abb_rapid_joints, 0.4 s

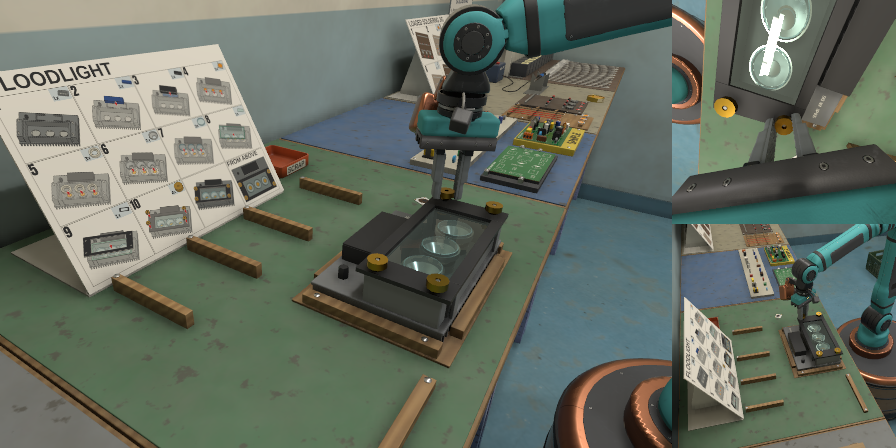R joints -38 -5 112 0 73 78, 480 326 95, -1 1 -100, 65 76 0, 23. Camera 86 911 388, 66 -59 -47, -65 -76 4
MoveAbsJ [-37.7,-5.2,112.2,0.4,73.0,78.1], vmax, fine, tool0;
g_MoveTo 22.8;

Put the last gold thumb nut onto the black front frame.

MoveAbsJ [-37.7,-5.2,112.2,-0.2,72.9,136.4], vmax, fine, tool0;
g_MoveTo 0.0;
